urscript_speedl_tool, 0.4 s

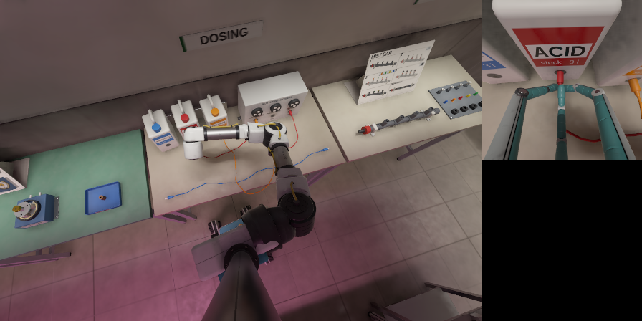R -263 1017 502, -19 82 54, 95 29 -10, 10, tips 0 -14 203, 6 1 199, 12 -7 186. Base. Camera 1079, 0 93 36, 100 0 0

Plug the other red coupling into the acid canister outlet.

speedl(in_tool([-0.001, 0.000, -0.001, 0.00, 0.00, 0.00]), a=5)
rq_move(233)
set_thumb([0.000, -0.016, -0.003])
set_index([0.035, 0.022, 0.007])
set_middle([0.000, 0.000, 0.000])
set_base([0.000, 0.001, 0.000])
